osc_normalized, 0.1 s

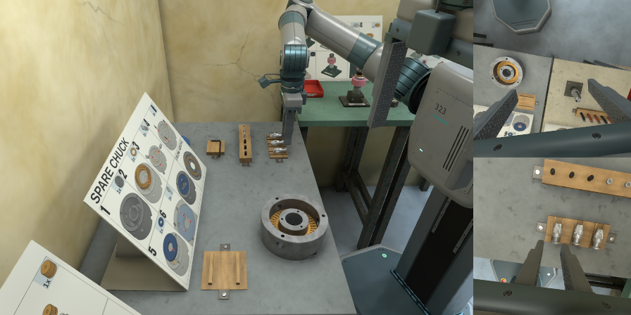R 414 -317 73, 0 1 -100, -30 -95 -1, 31. L 527 218 414, 0 0 -100, 0 100 0, 128. Base. Camera 846 473 648, -25 -76 -59, -95 32 0

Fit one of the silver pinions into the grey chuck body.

[0.000, 0.000, -0.007, -0.002, -0.001, -0.006, 0.52, 0.001, 0.002, -0.001, 0.000, 0.000, 0.000, -1.00, 0.000, 0.000, 0.000]
